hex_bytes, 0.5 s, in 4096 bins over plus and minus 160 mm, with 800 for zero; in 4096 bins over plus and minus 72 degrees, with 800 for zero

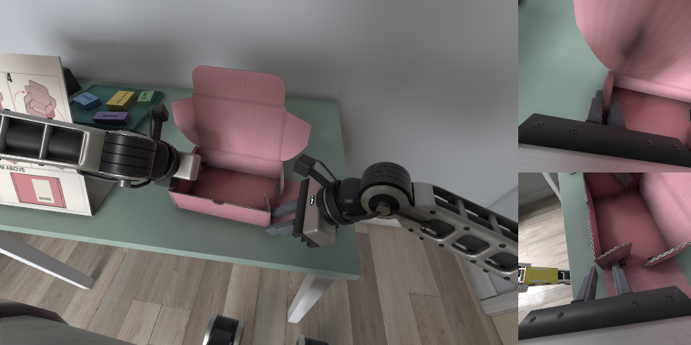R 31 406 217, -67 72 16, 24 0 97, 27. L -152 396 351, 14 79 60, 97 1 -24, 9. Base. Head 12 50. Camera 432, 0 77 64, 100 0 0

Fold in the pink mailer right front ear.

84684481D7FC7EC7FDB027FA7FC802800800800FF9800800800800800
